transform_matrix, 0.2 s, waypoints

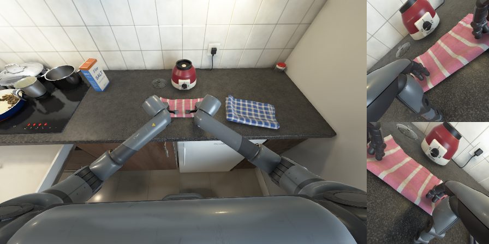R 555 -105 919, -4 0 -100, 100 -2 -4, 85, tips 17 -4 124, 28 97 125, 6 98 125, -17 98 121. L 560 85 919, -4 0 -100, -100 2 4, 85, tips 16 4 124, 28 -97 125, 6 -98 124, -17 -98 121. Base. Head -2 55. Camera 120 -2 1490, 57 -2 -82, -3 -100 0
right matrix: 0.018 0.999 -0.044 0.555 1.000 -0.018 0.002 -0.105 0.001 -0.044 -0.999 0.919; gripper: 0.085; thumb: 0.017 -0.004 0.124; index: 0.028 0.097 0.125; middle: 0.006 0.098 0.125; ring: -0.017 0.098 0.121
left matrix: -0.023 -0.999 -0.037 0.560 -1.000 0.023 -0.002 0.085 0.003 0.037 -0.999 0.919; gripper: 0.085; thumb: 0.016 0.004 0.124; index: 0.028 -0.097 0.125; middle: 0.006 -0.098 0.124; ring: -0.017 -0.098 0.121
base: 0.000 0.000 0.000
head: -0.033 0.961

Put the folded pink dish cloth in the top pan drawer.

right matrix: 0.018 0.998 -0.054 0.555 1.000 -0.018 0.003 -0.105 0.002 -0.054 -0.999 0.916
left matrix: -0.023 -0.999 -0.043 0.561 -1.000 0.023 -0.002 0.086 0.003 0.043 -0.999 0.916; middle: 0.006 -0.097 0.125
